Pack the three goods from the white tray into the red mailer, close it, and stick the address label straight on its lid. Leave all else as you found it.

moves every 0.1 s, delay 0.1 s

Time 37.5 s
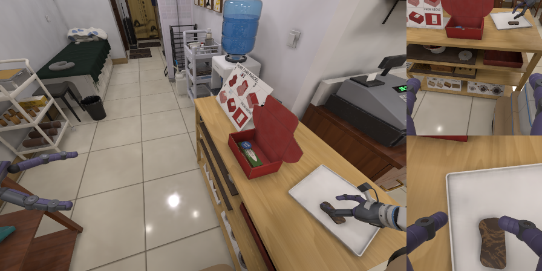C543 R614638311474576560592500540057t500461641i500535637e617581219 L420577297579547539545499411126t500575646i500426647e361560218

R528505484502495501500t500500499i500501500
R517506491t500500499i500499500
R507503495500499500500t500500496i500503500
R501500498t500500498i500502500
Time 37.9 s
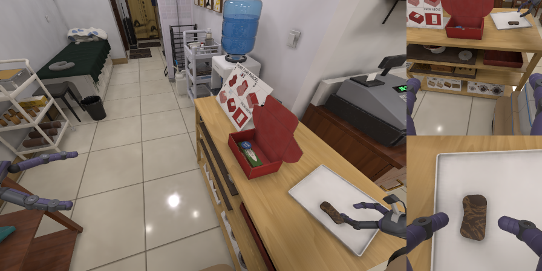C543 R625640306469574560589500545055t500463638i500535637e620575218 L420577297579547539545499411126t500575646i500426647e361560218

Rt500500499
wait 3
R499499499
hold
hold
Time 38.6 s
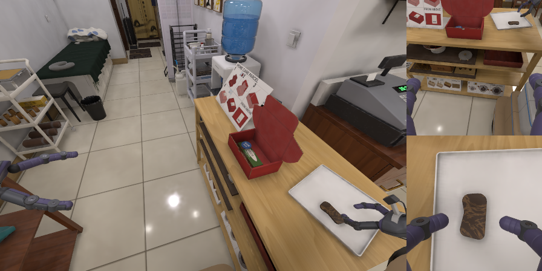C543 R625640305469574560589500546057t500463637i500536637e620575218 L420577297579547539545499411126t500575646i500426647e361560218

R500499499
hold
R500501500
R498510503
R496520507
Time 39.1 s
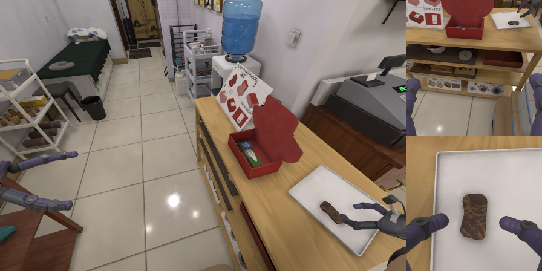C543 R624641306470574560589500546057t500463637i500536637e620576219 L420577297579547539545499411126t500575646i500426647e361560218

R495528509
R495530510500501500500
R495525508
R496517505
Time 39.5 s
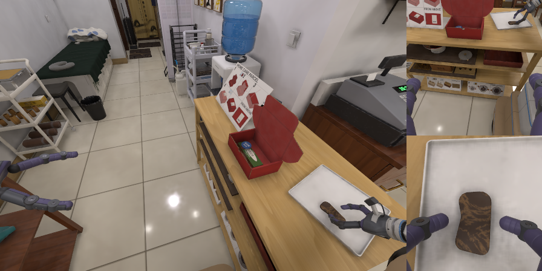C543 R622654310469574560589500545057t500463637i500536637e618581224 L420577297579547539545499411126t500575646i500426647e361560218

R498508502
hold
hold
hold
hold
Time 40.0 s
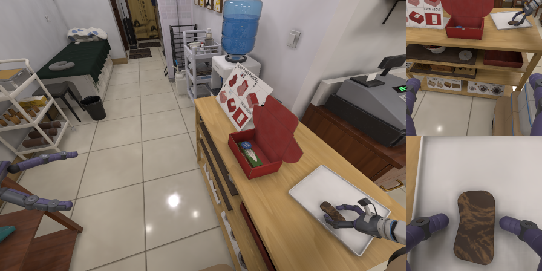C543 R621657311470574560589500545057t500463636i500536637e618583227 L420577297579547539545499411126t500575646i500426647e361560218

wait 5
Rt500504495i500495494
Rt500505494
Ri500496495
R500499499i500496499
Ri500495499
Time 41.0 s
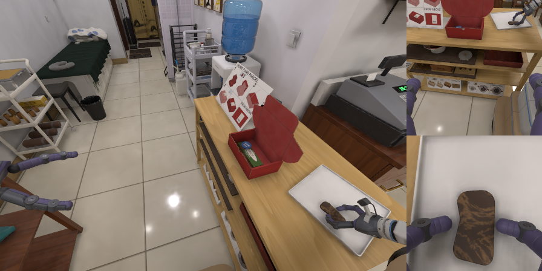C543 R621657311470574560589500545046t500468630i500531631e618583226 L420577297579547539545499411126t500575646i500426647e361560218

Rt500501500i500495500
Rt500503500i500495500
Rt500503500i500495500
Rt500504500i500495500
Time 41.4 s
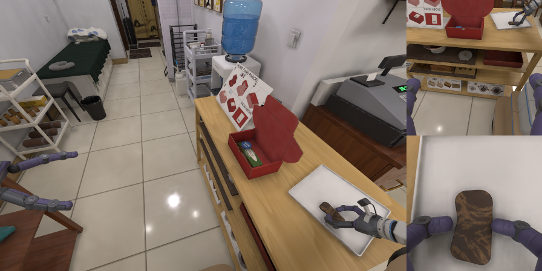C543 R621657311470574560589500545039t500470630i500526631e617583226 L420577297579547539545499411126t500575646i500426647e361560218

Ri500498499
Rt500505499i500495498
R500500499t500504498i500496498
hold
Ri500495498
Ri500494498
Rt500505498i500493497
Ri500492497
Rt500506498i500491497
Ri500490496
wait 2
R500490500
R496481501
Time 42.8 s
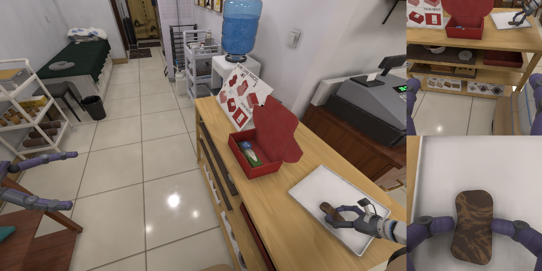C543 R621657311470574560589500545038t500471630i500526631e617583226 L420577297579547539545499411126t500575646i500426647e361560218

R484475507500502499500t500505498i500493497
R470474514500504499500t500503499i500495499
R460476520500505499500
R456479522501505499500
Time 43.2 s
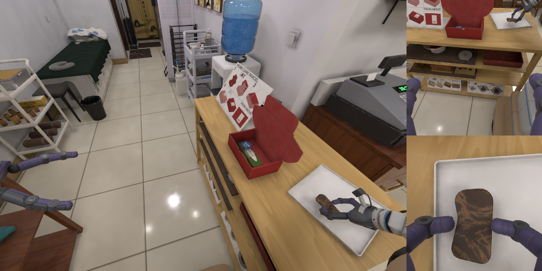C543 R613647316473575561591499541038t500471630i500526631e616584223 L420577297579547539545499411126t500575646i500426647e361560218

R453482524501505499500i500495498
R455484524501505499500
R455485525501505500500
R456486527500505500500
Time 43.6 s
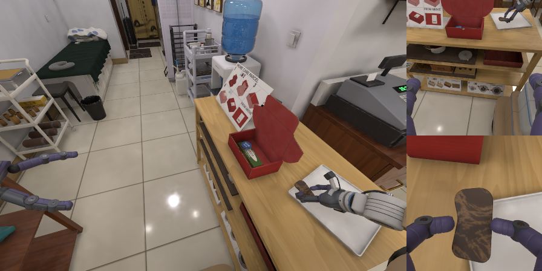C543 R593640326480575563594497534038t500471631i500525631e610591227 L420577297579547539545499411126t500575646i500426647e361560218

R458486530500504500500
R461487532500504500500
R464488537500503500500t500504499
R469489540500502501500t500504498i500494497
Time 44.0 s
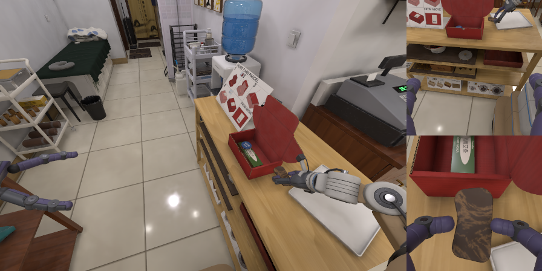C543 R575635340484575564596497527038t500471631i500525631e605598242 L420577297579547539545499411126t500575646i500426647e361560217

R473491545500502501500t500505498i500493497
R478494547500501502500
R482496547t500506498i500492497
R486499544501500502500i500491496
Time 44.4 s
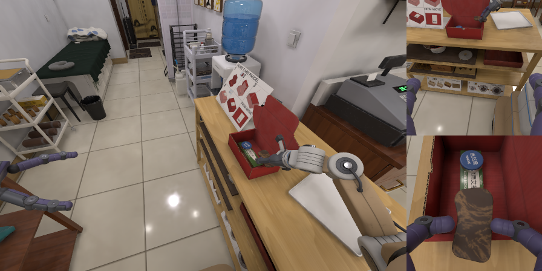C543 R564632360485575564597499525038t500471631i500525631e597600264 L420577297579547539545499411126t500575646i500426647e362560217

R491503536
R495506525501501501500
R498505513
hold
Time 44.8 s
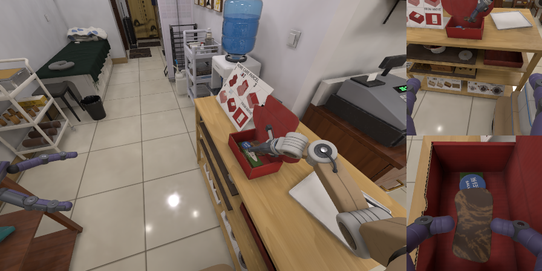C543 R560634374484575565597500524038t500471631i500525631e591598276 L420577297579547539545499411126t500575646i500426647e362560217

Ri500492497
Rt500504499i500495498
Rt500503499
hold
hold
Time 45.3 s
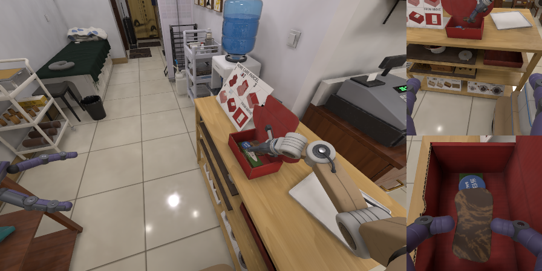C543 R560634374484574565597500524038t500471631i500525631e591598276 L420577297579547539545499411126t500575646i500426647e362560217

R501498499
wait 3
R501511499
R501523499
R501531499t500504498
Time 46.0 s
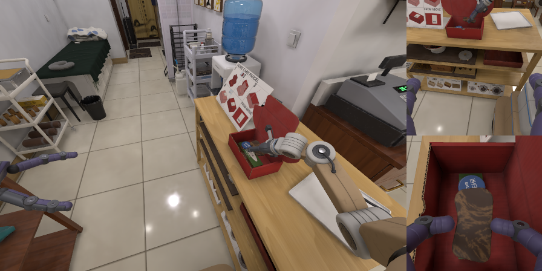C543 R560636375484574565597500524038t500471631i500525631e591598276 L420577297579547539545499411126t500575646i500426647e362560217

R501532498500500500500e501501497
R501528498t500505498i500493497
R501520499i500492497
R500511499t500506498
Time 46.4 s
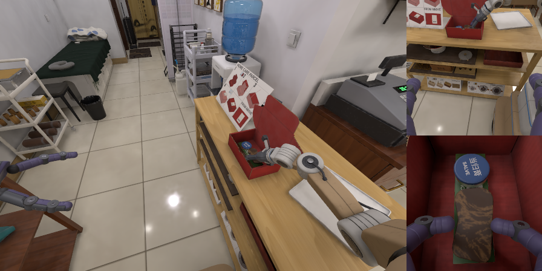C543 R560650375484575565597500524038t500471630i500526631e591599274 L420577297579547539545499411126t500575646i500426647e362560217

Rt500505498
R501500498i500493497
Ri500492497
Rt500504499i500494498
R500499499t500501499i500498499 L501498499
R500498499t500499500i500501500 L501497499
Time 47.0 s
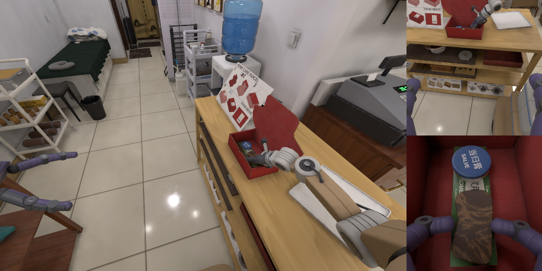C543 R560652375484574565597500524038t500471630i500526631e591599274 L420577297579547539545499411126t500575646i500426647e362560217

Rt500497500i500503500 L501497499
R501495498t500494501i500506500 L502498499
R501484495t500490507i500510505 L506504503500497500500
R501472492t500491507i500508505 L511511507501494500500
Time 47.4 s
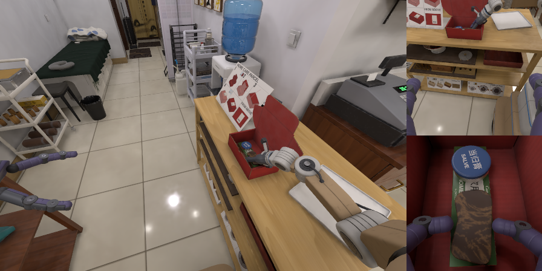C543 R560652374484574565597500524043t500468631i500528631e591599273 L420576297579547539545499411126t500575646i500426647e362560217

R497460492503499500500 L517516512502492499500
R491452494505497501500t500501499e504499500 L521519516502489499500
R478452497507496502500t500504498e498499504 L524521519502486499500
R466456500508495502500e491501506 L525522520503484499500
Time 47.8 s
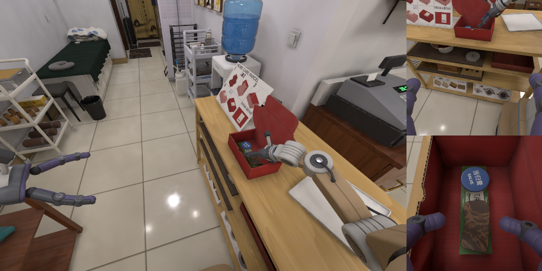C543 R558636372482572568597499526059t500460637i500536636e593599272 L427583303574546549555500416126t500575646i500426647e364567217

R459460499508495503500e486503507 L525521521503484499500
R458461497508496503500e484504508 L525520521502484499500
R459460496508497503500e482503509 L526521521502483499500
R460459495507497503500e480501512 L527520520501483499500
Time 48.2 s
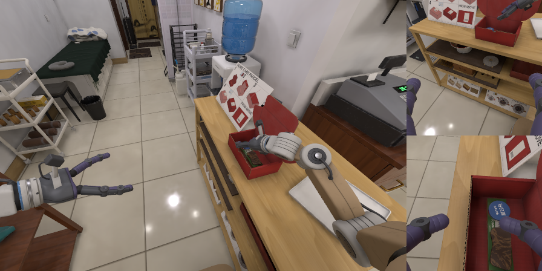C543 R542619371475562574595499532056t500464635i500536636e588600274 L437592313562543566572501431126t500575646i500426647e372580220

R462460494506497502500 L525518518501485500500
R465462495505498502500 L522516516501487500500
R470466497504498502500 L518514512500489500500
R478474498 L514510509500492500500
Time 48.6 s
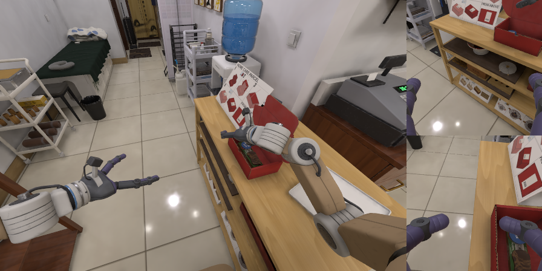C543 R525602369471555579594500535056t500464635i500536636e578601279 L447601321547541578585501448126t500575646i500426647e386593223

R489485499 L509505504501496500500
R497494499501500500500
hold
hold
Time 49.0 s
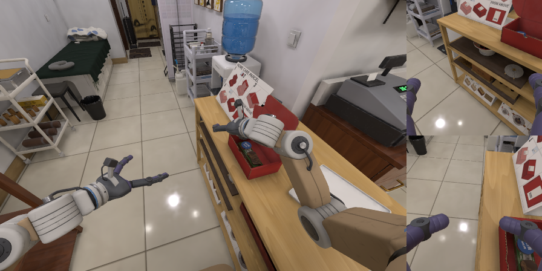C543 R519595369469553579593499536056t500464635i500536636e572600282 L451604324542541581589501454126t500575646i500426647e393598223

hold
hold
L500498499
L500497499
hold
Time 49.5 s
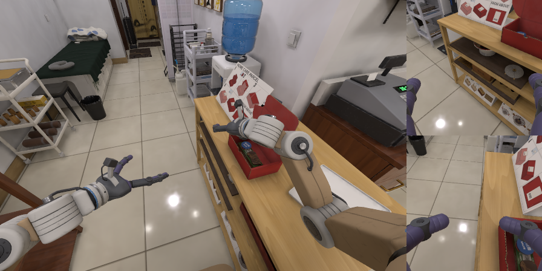C543 R519595369469552580593499536056t500464635i500536636e573600282 L451604324542541581589501454126t500575646i500426647e393598223

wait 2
Rt500498501i500502501
Rt500491507i500510507
Rt500480511i500524511
Rt500472509i500527509
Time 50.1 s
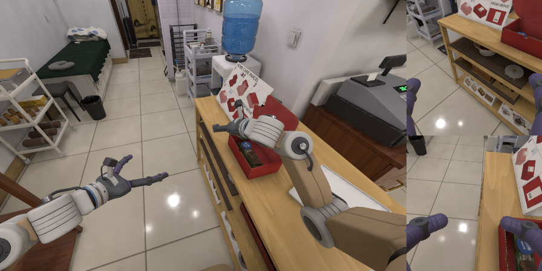C543 R519595369469552580593499536063t500460638i500539638e573600282 L451603324542541581589501454126t500575646i500426647e393598223

Rt500475504i500523504
Ri500515500
Rt500492499
hold
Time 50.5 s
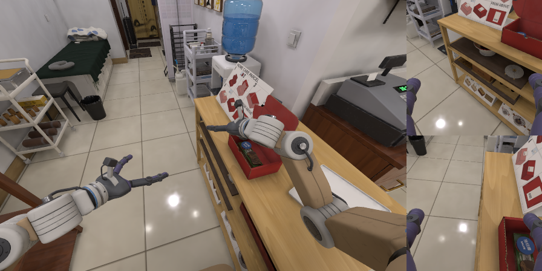C543 R519595369469552580593499536124t500429647i500570647e573600282 L451603324542541581589501454126t500575646i500426647e393598223

Ri500501500
hold
B501501498
B502504494
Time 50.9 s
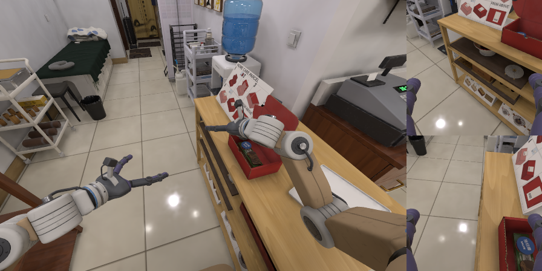C543 R519595369469552580593499536126t500426646i500574646e573600282 L451603324542541581589501454126t500575646i500426647e393598223

L500499499 B505508487
B508513480
L499499499 B511517473
B514521467
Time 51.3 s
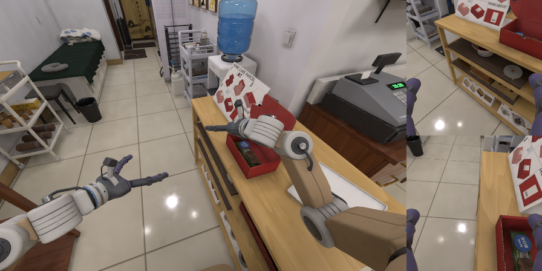C543 R518595369469552579593499536126t500426646i500574646e572600283 L450603324542541581589501454126t500575646i500426647e392598223

B517525460
B520529453
B522532449
B525537442
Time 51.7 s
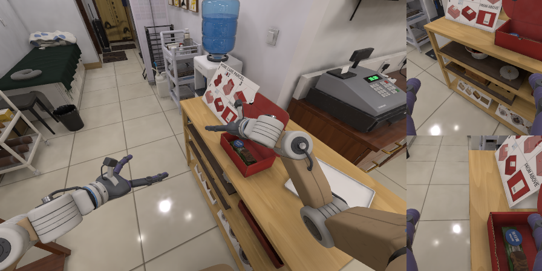C543 R519595369469552579593499536126t500426646i500574646e573600283 L450603324542541581589501454126t500575646i500426647e392598223

B527539437
R499498499 B529541433
B532545428
B533546426
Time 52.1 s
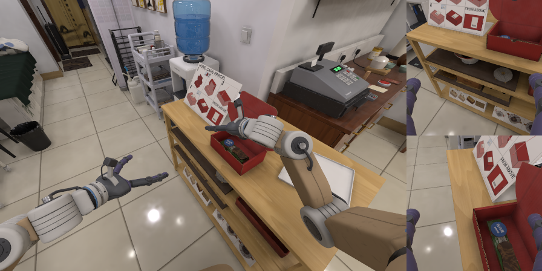C543 R519595369469552580593499536126t500426646i500574646e572600283 L450603324542541581589501454126t500575646i500426647e392598224

B534547422
B536549419
B537551417
B537551417
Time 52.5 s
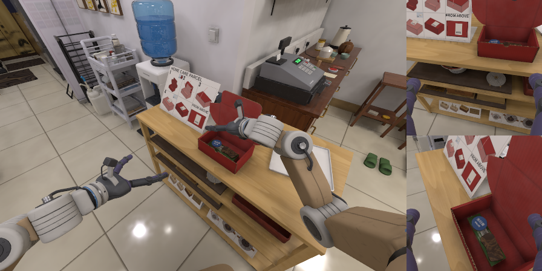C543 R519595369469552580593499536126t500426646i500574646e572600283 L450603324542541581589501454126t500575646i500426647e392598224

B538552415
B538553414
B538552415
B537550417
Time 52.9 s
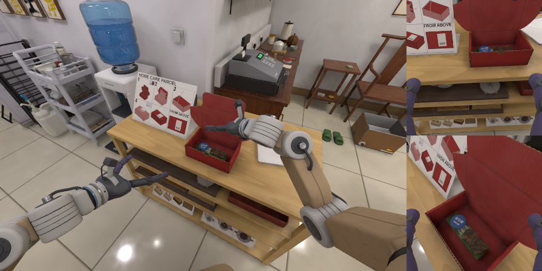C543 R519595369469552579593499536126t500426646i500574646e573600283 L451603324542541581589501454126t500575646i500426647e393598223

B537551417
B536550419
B535548421
B532545427
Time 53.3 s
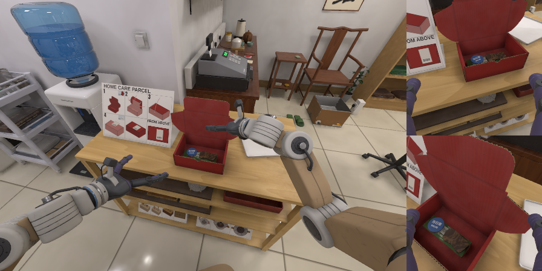C543 R519595369469552580593499536126t500426646i500574646e573600283 L451603324542541581589501454126t500575646i500426647e393598223

B531544429
B529540434
B527538438
B524535443
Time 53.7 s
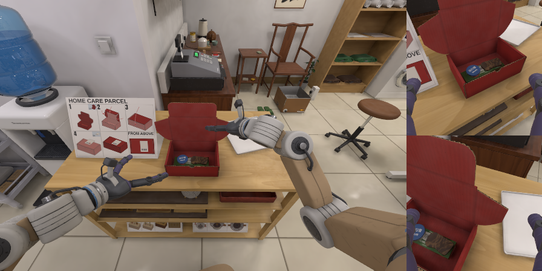C543 R519595369469552580593499536126t500426646i500574646e573600283 L451603324542541581589501454126t500575646i500426647e393598223

B522532449
B519528455
B517525460
B514521468
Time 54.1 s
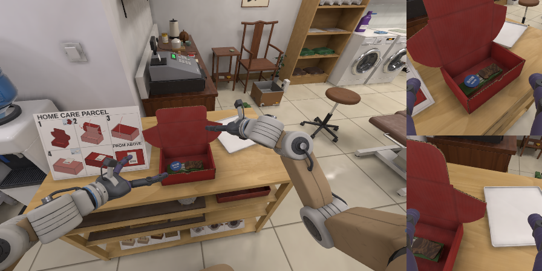C543 R519595369469552580593499536126t500426646i500574646e573600282 L451603324542541581589501454126t500575646i500426647e393598223

B510516475
B507512481
B505508487
hold
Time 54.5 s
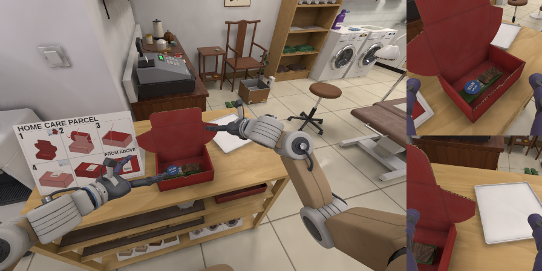C543 R519595369469552580593499536126t500426646i500574646e573600282 L451603324542541581589501454126t500575646i500426647e393598223

hold
hold
hold
hold
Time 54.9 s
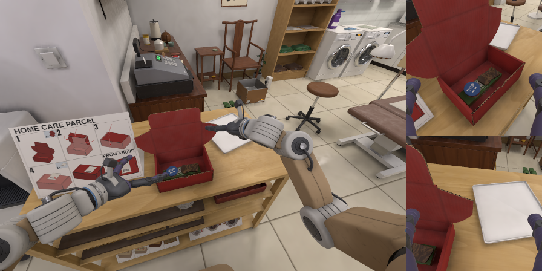C543 R519595369469552580593499536126t500426646i500574646e573600282 L451603324542541581589501454126t500575646i500426647e392598223

hold
R500502499e489509493 L500503499e504506500
R501510499e477522485 L500511499e508517500
R501519498e476529483 L500519498e509525499
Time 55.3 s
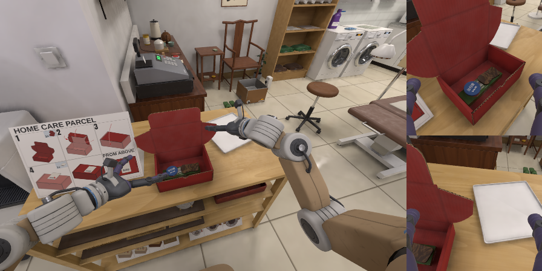C543 R518595369469552579593499537126t500426646i500574646e571600281 L451604324542541581589501454126t500575646i500426647e393597223

R501525498e483530485 L501525498e510528498
R501524499e488527488 L501525499e510527498
R501522499e488524492 L500522499e508526499
R501517499e487522494 L500518499e506524501
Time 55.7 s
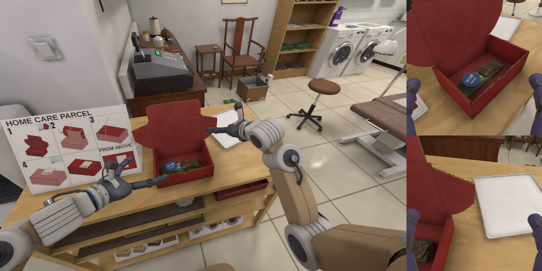C543 R519597369469553579593500537126t500426646i500574646e561604273 L451605323542541581589501454126t500575646i500426647e397600221

R501514499e485521497 L500515499e504523504
R501506499e487514500 L501506499e503515506
Re494505501
hold
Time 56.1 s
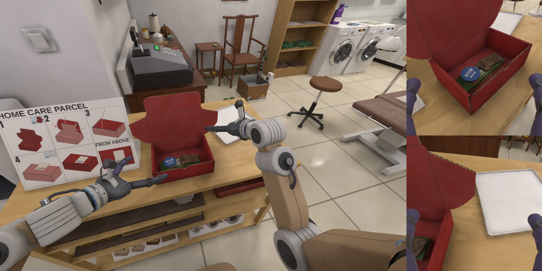C543 R519595368469552579593500537126t500426646i500574646e554605270 L451603323542540581589501454126t500575646i500426647e400601221

hold
hold
R498495500t500503500i500496500 L501501501t500497500i500504500
R494491500t500512500i500487500 L502501502500499500500t500488500i500512500
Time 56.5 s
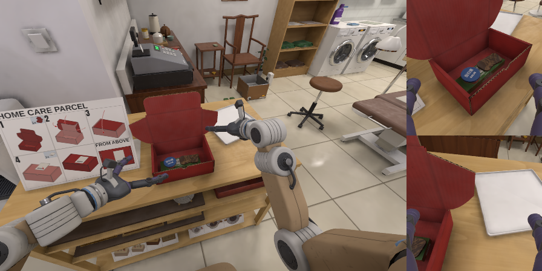C543 R519595368469552579593499536126t500426646i500574646e554605270 L451603323542541581589501454126t500574646i500426647e400602221

R491489501501500500500t500512500 L503501502500498500500t500488500i500512500
R489487500t500510500i500489500 L504502502500498500500t500490500i500511500
R487484500502501501500t500507500i500489500 L505503502501498500500t500493500i500511500
R486482500t500505500i500488500 L504503502501497500500t500495500i500511500
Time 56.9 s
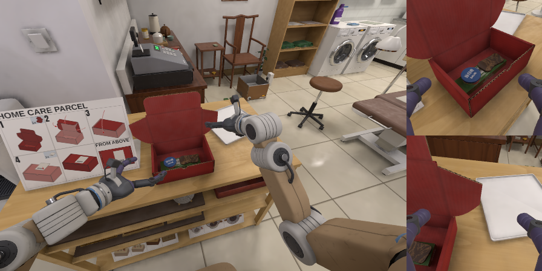C543 R514590369470552580593499536103t500440646i500559647e558603276 L452604325540540582590501456103t500561646i500441647e402603221

R486481499502501501500t500505500i500488500 L504503502500497500500t500495500i500511500
R484480498503501501500t500506500i500488500 L505503503500497500500t500494500i500511500
R484480499503501501500t500507500i500488500 L505504504501497500500t500493500i500511500
R484480499503501501500t500508500i500488500 L505504503501496500500t500492500i500511500
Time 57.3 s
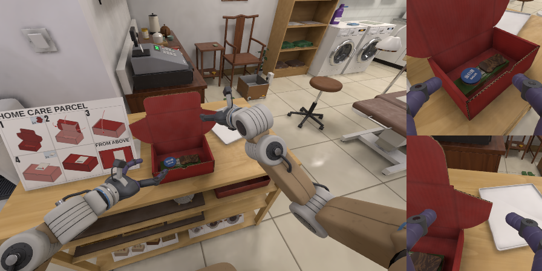C543 R508582369471548583594499533081t500447646i500544647e567597287 L454606326537540584592501460082t500553646i500454647e407605220

R483479498503501501500t500508500i500488500 L505504503501496499500t500492500i500512500
R483480498503501502500t500508500i500488500 L505504504501496499500t500492500i500512500
R482480499504501502500t500508500i500488500 L506504505500495500500t500492500i500512500
R483481499504501501500t500509500i500488500 L506504506500495500500t500492500i500513500
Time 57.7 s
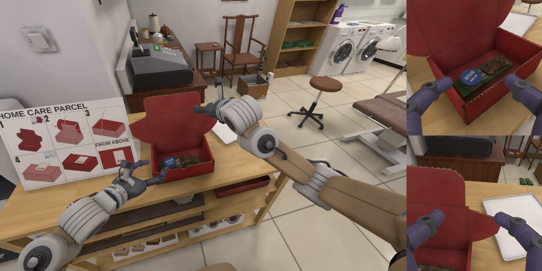C543 R501574369472543586595499531056t500457646i500530647e569587299 L456609328532539586594500465058t500543646i500468647e413607218

R482482500505501501500t500512500i500494500 L507504506501495500500t500489500i500506500
R480483500505501502500t500512500i500495500 L507503506501495500500t500488500i500506500
R481484501505501502500t500513500 L506503505501495500500t500487500
R480485501505501502500t500502499i500496499 L506503505501496500500t500497499i500503499
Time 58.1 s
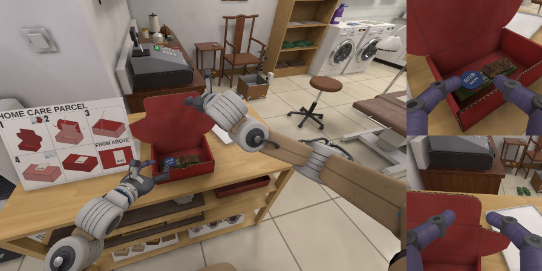C543 R493566370474536589596499529034t500471647i500521647e568575308 L458611332526539588596500472035t500530647i500478647e420608219

R479486502505501502500t500504498i500492497 L506503505500496500500t500492498i500514496
R478487504505500502500t500503499i500498499 L505503505500496500500t500495500i500501500
R478489505505500502500t500507499i500495499 L505503504500496500500t500492498i500508497
R478491505505500501500t500508499i500493498 L504503503501497500500t500499501i500494502
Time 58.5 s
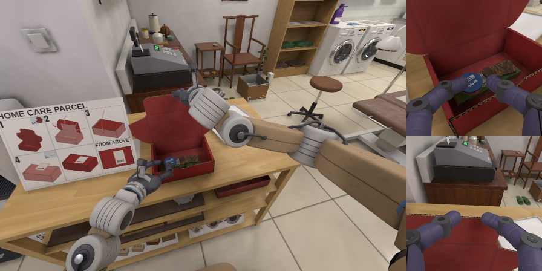C543 R484561372474529592596500527022t500477645i500516645e563566313 L461613334521539590597500477020t500521646i500485646e426609219

R478492506505500501500t500508498i500491497 L504503503501497500500i500495501
R478494507505500502500t500499501i500506502 L503503503
R480496507505500502500t500496502 L503503502500498500500
R482499507505500501500 L502503501500498500500
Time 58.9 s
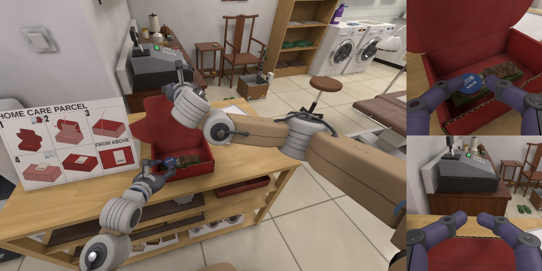C543 R474558376474521594596500526014t500482645i500513645e555561314 L462615336518538591598500481024t500521646i500480646e429609220

R485500507504499501500i500504501 L502504500
R488502507503499501500 L502503500500499500500
R491504506503500501500 L501502500
R495504504i500501500 L500502499501499500500
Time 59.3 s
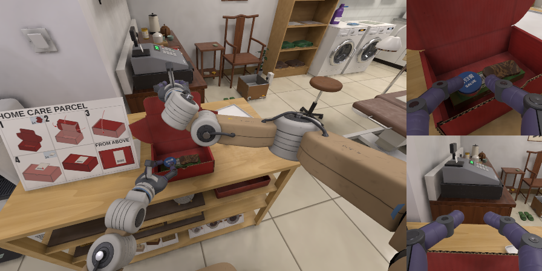C543 R468559379474516595596499527023t500480646i500519647e548559313 L463617337516538591598500482024t500521646i500480646e431609220

R498501502501500501500 L500501499
hold
hold
hold
R501502498 L501504499
